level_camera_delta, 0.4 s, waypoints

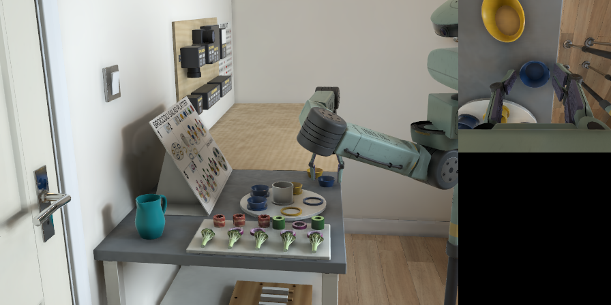R 288 513 1570, 0 100 0, 97 -1 -22, 68. Base. Camera 545, -1 26 96, 100 3 0

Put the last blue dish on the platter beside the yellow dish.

R500505500
